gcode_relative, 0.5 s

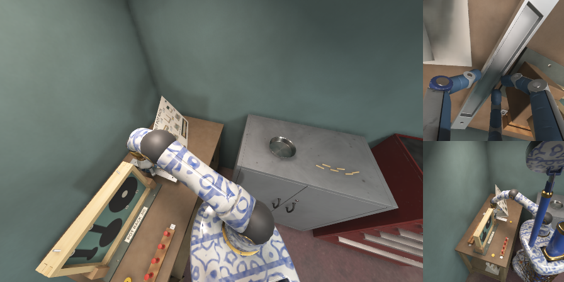R 472 390 73, -1 2 -100, -82 58 2, 32, tips 0 -31 147, 15 14 144, -15 14 144. Base. Camera 15 135 835, 61 -14 -78, -22 -97 0

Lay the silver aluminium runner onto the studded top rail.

G91 G1 X-28.5 Y-20.1 Z110.8 A2.5 B2.3 C-21.1 S38.9
M100 (thumb) 0.0 -4.3 2.5
M100 (index) 6.9 4.1 3.2
M100 (middle) -6.0 4.3 3.1
